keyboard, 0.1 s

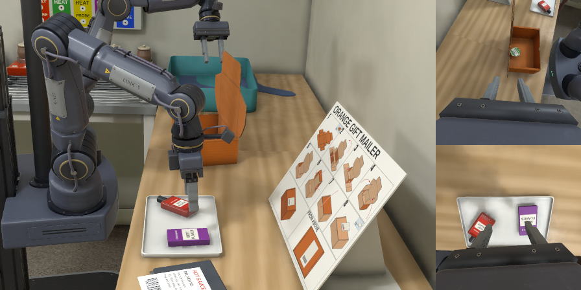R -39 597 1180, 7 100 2, 15 1 -99, 72. L 3 440 1861, 13 83 -54, -97 -1 -25, 40. Base. Camera 677, 1 37 93, 100 -3 0

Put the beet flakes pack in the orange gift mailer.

R> f2 s16
